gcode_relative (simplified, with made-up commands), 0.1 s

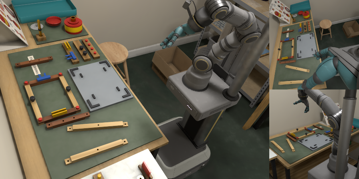R 400 61 451, 78 10 -61, -37 -71 -60, 81, tips 13 -10 103, 20 89 104, 5 90 105. Base. Camera 948 639 985, -43 -56 -71, -86 49 13

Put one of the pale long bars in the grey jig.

G91 G1 X16.3 Y-19.0 Z-0.5 A0.5 B0.3 C0.2 S80.6
